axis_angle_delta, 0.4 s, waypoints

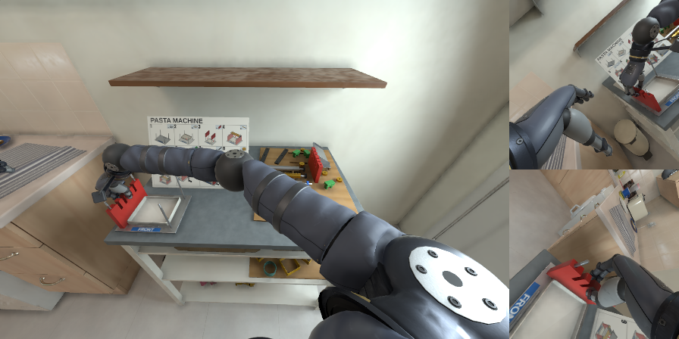R 709 105 93, 22 -15 -96, 58 82 0, 11, tips 15 34 124, 24 60 125, 7 60 124, -10 43 56, -22 41 51. L 693 321 254, 24 -29 -93, -59 72 -38, 96, tips 15 12 123, 21 -106 124, 4 -106 125, -13 -107 122, -28 -104 102. Base. Head -33 39. Camera 122 -47 537, 65 -43 -63, -55 -84 0

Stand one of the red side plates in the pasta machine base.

right position: 0.0 0.0 0.0; gripper: 1.3; thumb: 0.0 -0.2 0.0; index: 0.0 0.2 0.0; middle: 0.0 0.2 0.0; ring: 0.0 0.0 0.0; little: 0.1 -0.1 0.1
left position: 0.0 0.0 0.0; rotation: 0.64 -0.09 0.76 0.2
base: 0.0 0.0 0.1
head: 0.9 0.1
